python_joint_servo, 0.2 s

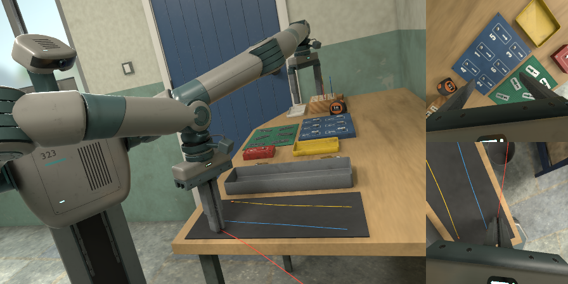R joints 109 -10 -103 92 -72 74 -87, 456 200 819, 0 0 -100, 8 -100 0, 5. L joints 115 52 68 62 77 99 63, 162 907 946, 0 0 -100, 0 -100 0, 128. Torso joints 521. Camera 1046 -113 1185, -83 50 -25, 55 80 -22
right.servo_j([1.897, -0.183, -1.791, 1.607, -1.251, 1.292, -1.511])
right.gripper.move(0.005)
left.servo_j([2.012, 0.902, 1.186, 1.078, 1.348, 1.721, 1.092])
left.gripper.move(0.128)
torso.move(0.521)

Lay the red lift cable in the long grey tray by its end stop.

right.servo_j([1.935, -0.174, -1.756, 1.597, -1.212, 1.326, -1.526])
right.gripper.move(0.000)
left.servo_j([2.011, 0.902, 1.187, 1.080, 1.348, 1.720, 1.090])
